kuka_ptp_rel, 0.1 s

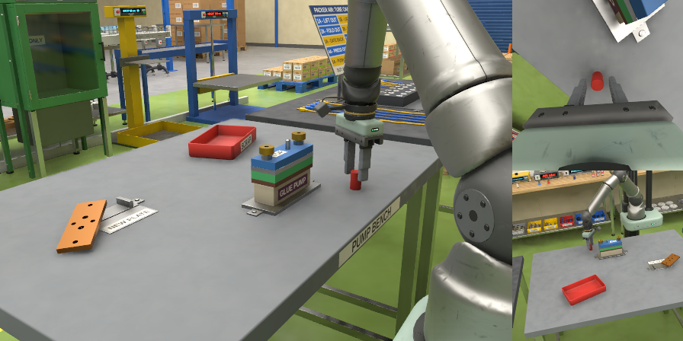R joints 37 42 -21 91 18 51 57, 390 -452 39, 0 0 -100, 84 -54 0, 42. Torso joints 498. Base. Camera 6 487 383, 54 -78 -32, -83 -56 -1

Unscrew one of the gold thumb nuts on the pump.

PTP_REL {A1 -2.57, A2 -0.66, A3 -2.48, A4 -1.11, A5 0.73, A6 2.48, A7 8.53}
